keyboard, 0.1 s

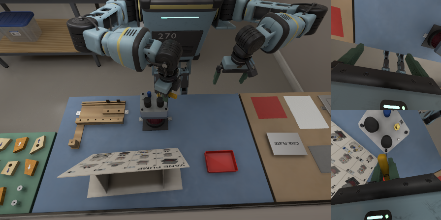R 17 548 398, 0 100 -1, 47 1 88, 15. L 290 554 494, 0 100 0, -100 0 -5, 110. Base. Camera 1643, 2 85 52, 100 -2 0

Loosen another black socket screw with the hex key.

R> a1 f2 w1 x14
